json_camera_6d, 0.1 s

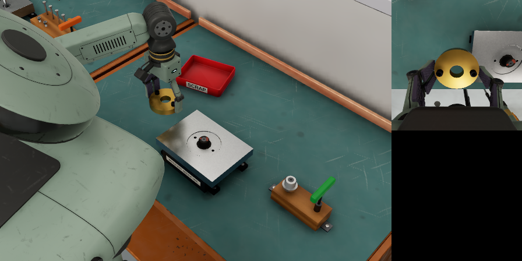R -82 -84 1296, 1 70 71, 71 50 -50, 89. Base. Camera 1006, -1 -69 -72
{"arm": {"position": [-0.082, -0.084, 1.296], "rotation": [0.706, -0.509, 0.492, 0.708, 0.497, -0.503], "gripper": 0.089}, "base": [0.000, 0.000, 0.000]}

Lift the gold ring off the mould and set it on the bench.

{"arm": {"position": [-0.113, -0.102, 1.324], "rotation": [0.705, -0.511, 0.491, 0.709, 0.499, -0.498], "gripper": 0.080}, "base": [0.000, 0.000, 0.000]}
